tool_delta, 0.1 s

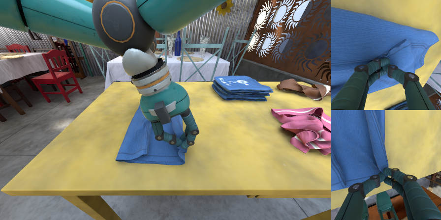R 40 209 173, 38 93 0, 93 -38 0, 0, tips 0 -9 145, 12 2 146, -12 2 145. L -20 238 426, 17 92 35, -2 -35 94, 0, tips 0 0 143, 12 0 144, -12 -1 145. Base. Head 0 35. Camera 1057, 0 57 82, 100 0 0

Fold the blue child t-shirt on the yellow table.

R499488503490500500501t500524486i500481489m500483490 L500499502500500500500t500481488i500515492m500516491
